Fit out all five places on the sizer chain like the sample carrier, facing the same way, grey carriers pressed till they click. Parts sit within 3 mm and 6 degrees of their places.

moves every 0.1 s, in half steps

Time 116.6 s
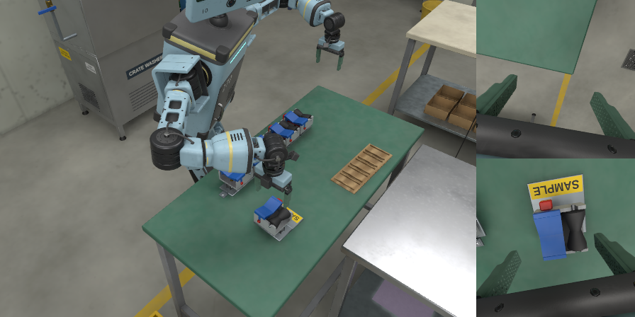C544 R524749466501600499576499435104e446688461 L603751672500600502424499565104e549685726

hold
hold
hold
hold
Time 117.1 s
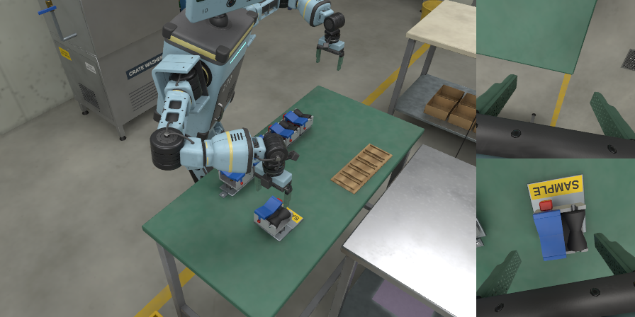C544 R524749466501600499576499435104e446688461 L603751672500600502424499565104e549685726

done
